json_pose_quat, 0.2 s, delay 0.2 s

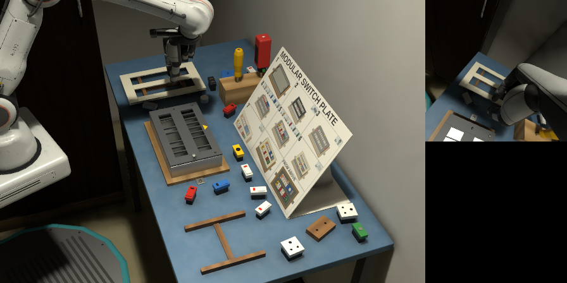R 595 -23 156, -13 0 -99, 36 93 -5, 5, tips 22 46 177, 22 83 178, 8 62 105, -14 57 94, -31 56 84. Base. Camera -160 -1231 1155, 45 59 -67, 79 -61 -1
{"arm": {"position": [0.595, -0.023, 0.156], "rotation": [0.065, -0.185, -0.981, 0.013], "gripper": 0.005, "thumb": [0.022, 0.046, 0.177], "index": [0.022, 0.083, 0.178], "middle": [0.008, 0.062, 0.105], "ring": [-0.014, 0.057, 0.094], "little": [-0.031, 0.056, 0.084]}, "base": [0.000, 0.000, 0.000]}

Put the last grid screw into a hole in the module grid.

{"arm": {"position": [0.583, -0.006, 0.126], "rotation": [0.025, -0.257, -0.966, -0.011], "gripper": 0.004, "thumb": [0.022, 0.048, 0.177], "index": [0.022, 0.085, 0.178], "middle": [0.009, 0.062, 0.105], "ring": [-0.014, 0.056, 0.094], "little": [-0.030, 0.056, 0.084]}}
